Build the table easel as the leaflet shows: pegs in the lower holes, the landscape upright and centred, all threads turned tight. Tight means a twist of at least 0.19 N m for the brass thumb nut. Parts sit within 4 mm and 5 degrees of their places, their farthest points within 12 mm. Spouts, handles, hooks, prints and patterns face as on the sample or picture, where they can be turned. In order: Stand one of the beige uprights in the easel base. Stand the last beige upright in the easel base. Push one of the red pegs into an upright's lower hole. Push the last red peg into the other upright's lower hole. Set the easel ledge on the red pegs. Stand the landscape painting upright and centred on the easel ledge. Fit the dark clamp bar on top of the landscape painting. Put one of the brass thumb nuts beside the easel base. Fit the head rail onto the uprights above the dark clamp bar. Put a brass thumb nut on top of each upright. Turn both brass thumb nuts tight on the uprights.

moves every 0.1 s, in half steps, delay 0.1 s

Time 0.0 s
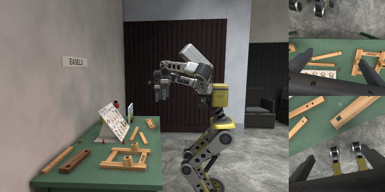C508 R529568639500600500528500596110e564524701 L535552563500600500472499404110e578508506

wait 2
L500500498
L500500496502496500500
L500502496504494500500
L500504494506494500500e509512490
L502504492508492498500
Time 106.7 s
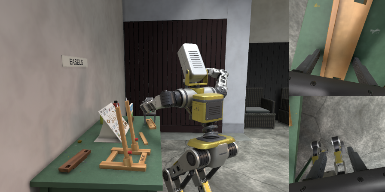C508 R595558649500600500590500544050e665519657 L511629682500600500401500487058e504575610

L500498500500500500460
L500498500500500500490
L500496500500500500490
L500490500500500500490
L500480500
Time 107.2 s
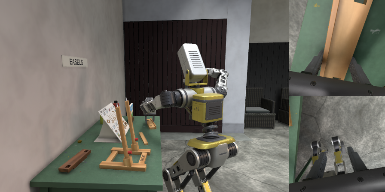C508 R595558649500600500590500544050e665519657 L511629682500600500401500487058e504575610

L498464499502504501500
L499444497501508503500
L498426493502514505500e475470493
L499414489506522506500e467468491
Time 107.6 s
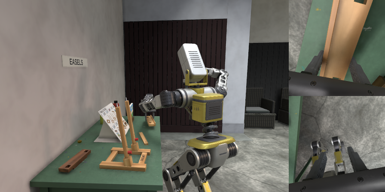C508 R595558649500600500590500544050e665519657 L511617681498600502400498493058e500571609

L499406485508532507500e466468488
L499400485510538508500e468464489
L500396487510540508500e474458491
L501396490509542505500e475446492
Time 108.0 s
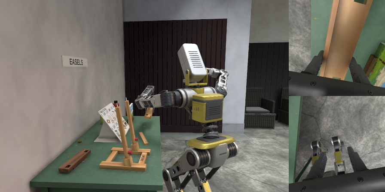C508 R595558649500600500590500544050e665519657 L511596678493599511402491519058e493564607

L503394492510542501500e474434489
Re500500500 L503394492511540499500e477426488
L506394496510540497500e488432492
L504396499510540497500e493434489
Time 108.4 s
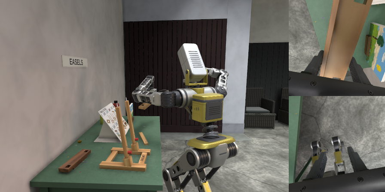C508 R595558649500600500590500544050e665519657 L512570676500598521415489551058e488549604

L504394499512540496500e497434490
L504394499512540496500e504440493
L504394499512540496500e510446495
L503396497514540496500
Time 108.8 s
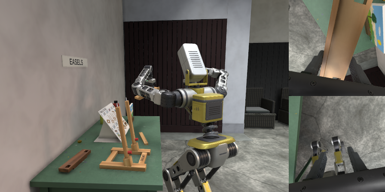C508 R595558649500600500590500544050e665519657 L513550676509596527431486571058e489536603

L501408496513536498500
L501424498511530499500
L503446499507522498500
L501466498504514499500
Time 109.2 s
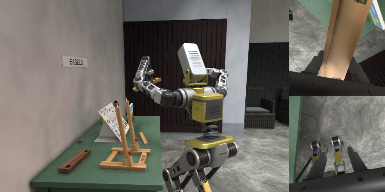C508 R595558649500600500590500544050e666519657 L513533676518593532449481584058e492527603

L498486499
L500496500
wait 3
B500500501
B500500506
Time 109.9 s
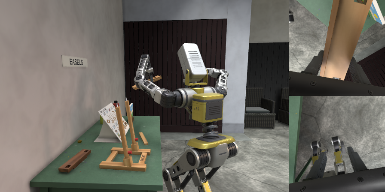C508 R595558649500600500590500544050e665519657 L513531676518593532451480585058e493526603

B499500517
B498500530
R498500499 L497498497 B497500541
B497500551
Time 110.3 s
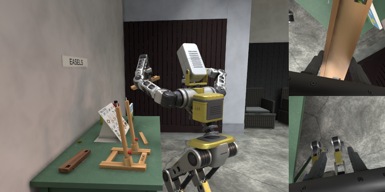C508 R590558648500600500587500550050e658519662 L506531670516593533446480582058e490526594

L499498497 B496500560
B496500567
L499498497 B496500572
R498500499 B496499575
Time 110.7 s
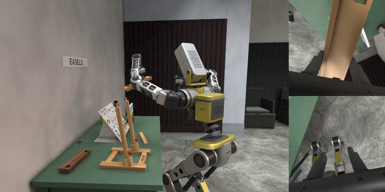C508 R574558645500600500576500565050e637519671 L487531650509593536431480570058e486526571

B495499576
B495500575
B495500572
B496500567
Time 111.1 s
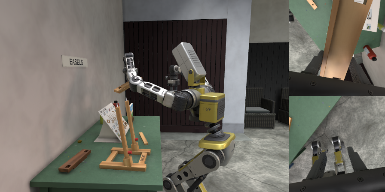C508 R554558635500600500557500582050e611518677 L469531618500593537416480550058e488526545

B497500561
B497500552
R501500502 B497500542
L501498502 B498500530
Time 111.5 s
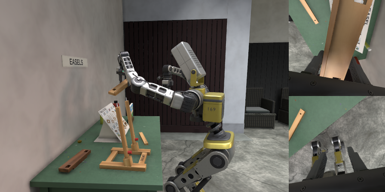C508 R544558628500600500544500590050e593519677 L463531598495593537409480537058e492526527

B499500518
R501500502 L502500503 B500500508
B503500511
L501498502 B508500526
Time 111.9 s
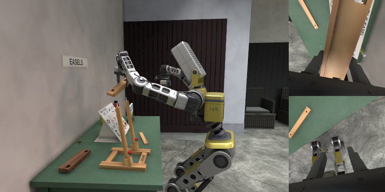C508 R540558625500600500538500592050e588519677 L461531591492593536407480532058e494526523

L496500498 B514500543
B518501556
R499500498 L498500496 B519501563
B519501564
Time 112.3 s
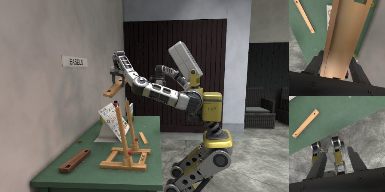C508 R526558619500600500526500597050e562519677 L451531575488593535404480519058e493526509

B518501560
R500500500 B515501550
B511500536
L502496501 B506500518
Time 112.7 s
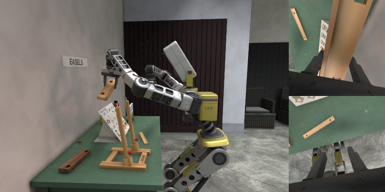C508 R509558608500600500509500600050e537519672 L443532552482593532402480503058e495526496

L503498504
R503500504 L503498504
L500498502
R500500500
